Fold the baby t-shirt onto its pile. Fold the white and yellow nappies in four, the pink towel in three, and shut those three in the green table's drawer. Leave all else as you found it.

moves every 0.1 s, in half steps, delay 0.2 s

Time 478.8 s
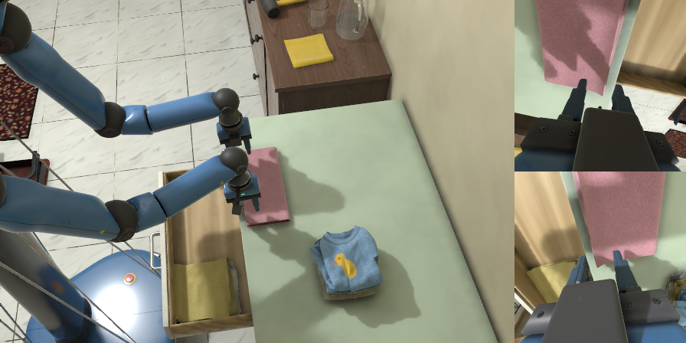C554 R480832458510600501599490512042e410766411 L474832509510599501401510487043e389773496

hold
hold
hold
R502514500 L500514500
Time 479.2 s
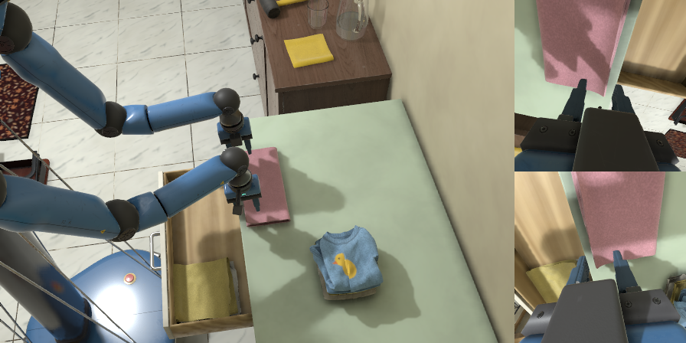C554 R481832458510600501599490512042e410766411 L474832509510600501401510487043e390773496

R504530501 L502530500
R504532501 L504534501
R504528501500500498500 L504530501
R502524500 L502524500
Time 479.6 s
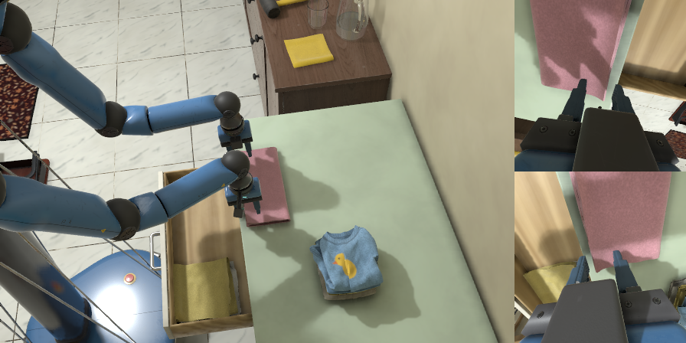C554 R481837458509600501599490512042e411765412 L475837509510600501401510487043e390773496

R500520500 L502518500
R502514500 L500516500
R502512500 L500514500
R502512500 L500512500
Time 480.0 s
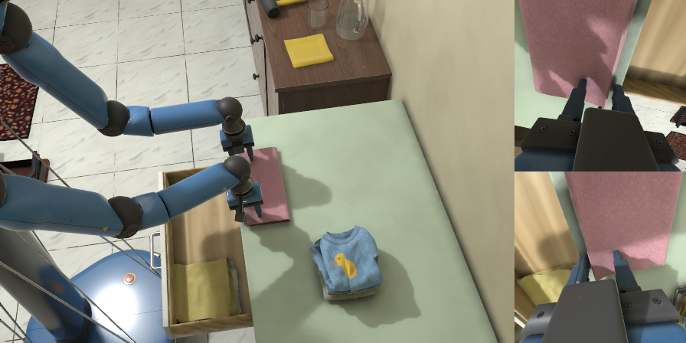C554 R482842458510599501599490512042e412764413 L475842509510600501401510487043e391773496

R500512500 L502510500
L500508500500500500500
L500508500
hold
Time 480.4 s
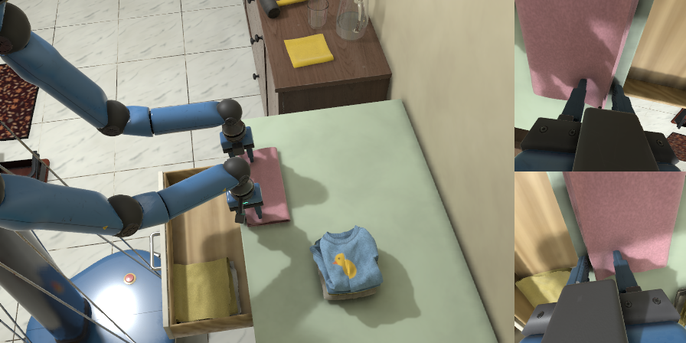C554 R482843458511599502599489512042e412764413 L475843509511599502401511487044e391772496

hold
R502508500500500500500 L502508500500500498497
R504508501501500496494 L504508501501500494493
R504508501501500492500 L504506501501500494500
